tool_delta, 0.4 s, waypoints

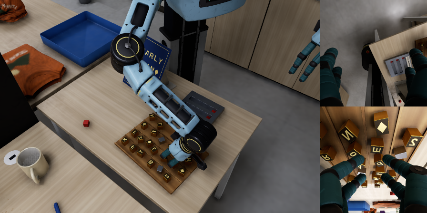R 42 772 472, -30 90 31, -69 1 -72, 28, tips 19 -22 131, 19 22 131, -19 21 131, -19 -21 131. L 442 475 579, 0 100 0, -88 0 -48, 112, tips 19 66 131, 19 -66 131, -19 -66 131, -19 66 131. Base. Camera 836, 0 75 67, 100 0 0

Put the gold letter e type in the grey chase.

R505505502498501500501t500499500i500501500m500500500r500500500 L499500500500500500500 B500500500
